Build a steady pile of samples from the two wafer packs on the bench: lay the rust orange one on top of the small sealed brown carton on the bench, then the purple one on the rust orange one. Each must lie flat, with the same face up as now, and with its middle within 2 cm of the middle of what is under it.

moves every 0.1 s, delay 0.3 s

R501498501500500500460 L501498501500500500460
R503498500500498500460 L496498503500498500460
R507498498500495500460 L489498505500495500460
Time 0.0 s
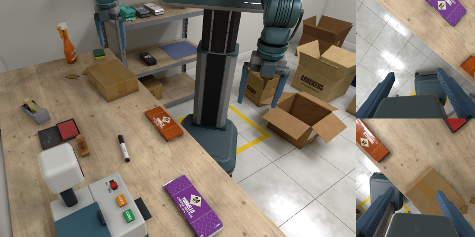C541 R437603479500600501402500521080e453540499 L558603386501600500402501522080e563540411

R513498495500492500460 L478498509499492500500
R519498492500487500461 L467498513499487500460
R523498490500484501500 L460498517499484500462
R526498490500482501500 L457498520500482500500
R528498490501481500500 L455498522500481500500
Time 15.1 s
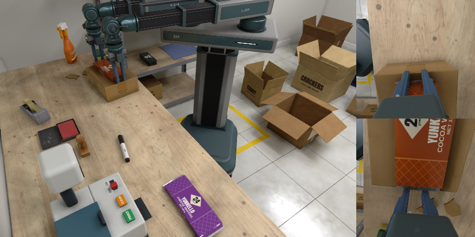C541 R401650537497600504422500438022e426587545 L437650490503600496422500438022e458587503

R495498509 L508498491
R496498508 L507498493
hold
hold
hold
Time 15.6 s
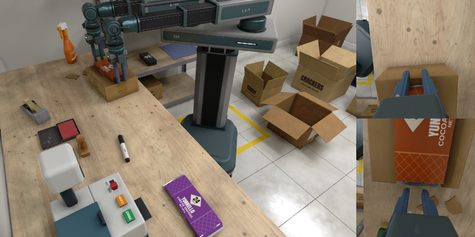C541 R399650540497600504421500438022e425588546 L439650487503600496422500438022e460588501

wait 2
R501493500e499495500 L501493501e499495500
R501485500e499486500 L501485501e499486500
R501477501e500481500 L501478501e499481500
R501475501e500478500 L501476500e500478500
R501479501e500481500 L501479500e500481500
R501487500e500488500 L501487500e500488500
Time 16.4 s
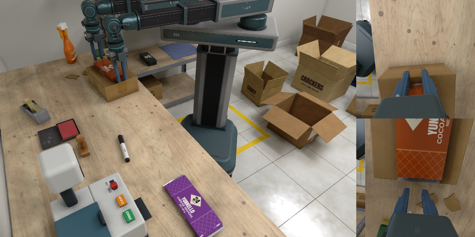C541 R399647540497600504421500438022e425585547 L439647487503600496422500438022e460585501

hold
hold
hold
hold
R501498495499500500514 L503498495
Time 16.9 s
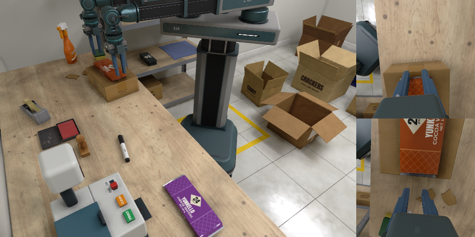C541 R399640540497600504421500438022e425577547 L439640487503600496422500438022e460577500

R501498487 L504498489499500501500
R500498477499500499500 L505498480498500502500
R501498470498501499500 L507498472498501502500
R502498464497501499500 L509498467498501503500
R503498461497501498500 L510498465497501503500
R503498459 L511498465497501503500
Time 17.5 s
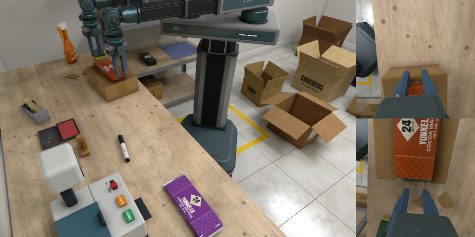C541 R399640534498600503421500438031e424577543 L441640482502600495422498438022e462577497

R504498459497500498500 L512498465497501503500
R507498459497501498500 L512497466497500503500
R508498459497501499500 L513497467497500502500
R508498458497500499500 L513497467497501502500
R509498458497500498500 L514497468497501503500
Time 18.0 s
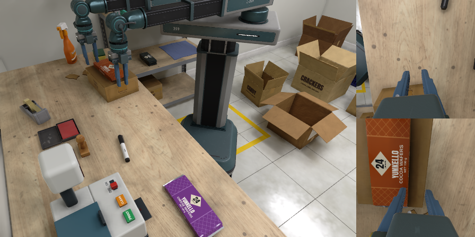C541 R400640513501600498420499439036e422577527 L446640463496599491421491440022e469577483

R511497458497501498500 L515497468497501503500
R513497457497501498500 L516497468497501503500
R514497457497501499500 L515496468496500503500
R514497457497501499500 L516496469496500502500
R516497457497500498500 L517496469497501502500
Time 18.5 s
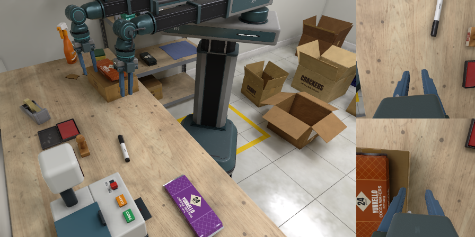C541 R404640489504600494420499441036e422577508 L453639445492599486420485441022e478577470

R517497458497500498500 L518496470497501503500
R519497458497501498500 L518496470497501503500
R521497457497501498500 L519496470497501503500
R521497457497501498500 L519496471497500503500
R522497458497500498500 L520496472497500502500
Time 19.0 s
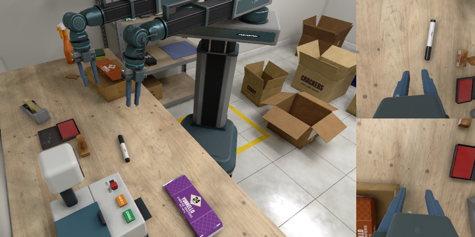C541 R412640465506599489419499441036e426577490 L462638427487597480421477444022e488577458

R524496458497500499500 L520495472497501502500
R526496458497501499500 L521495472497501503500
R527497459497501498500 L522495473497501503500
R528497459497501498500 L522496474497500503500
R530496459497501498500 L521495475497500502500
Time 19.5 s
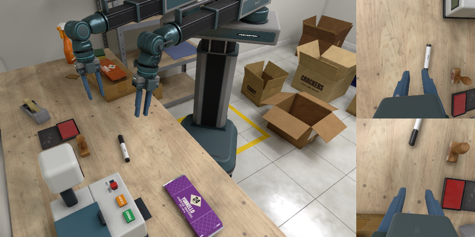C541 R424639441509598484418499442036e434577471 L472637411482595475421471446022e499577446

R531496460497500498500 L522495475496501502500
R531496460497500498500 L523495475496501503500
R533496461497501498500 L523495476497501503500
R535496461497501498500 L524494477497500502500
R536496462497500498500 L525494477497500502500
